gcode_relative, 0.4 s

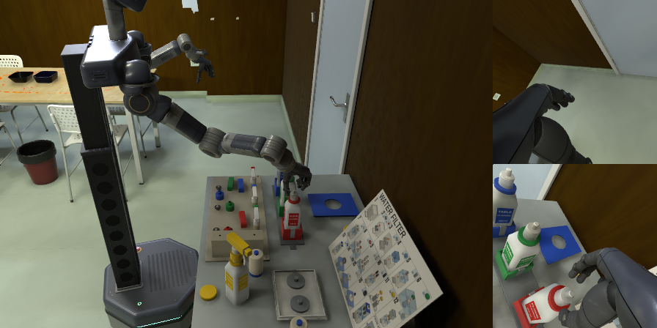R 556 -435 210, 1 -1 -100, 94 34 1, 47, tips 14 16 125, 24 78 126, 6 78 125, -10 40 66, -22 39 59. L 412 500 313, 0 0 -100, -79 -62 0, 96, tips 15 12 123, 21 -106 124, 4 -106 125, -13 -107 122, -28 -104 102. Base. Camera 104 -1419 986, 23 82 -53, 96 -27 0

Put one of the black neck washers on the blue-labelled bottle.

T1 G91 G1 X-14.9 Y27.3 Z10.1 A-0.1 B0.0 C3.9 S31.9
T1 M100 (thumb) -0.2 4.6 0.0
T1 M100 (index) 0.0 -5.5 0.0
T1 M100 (middle) 0.0 -5.0 0.0
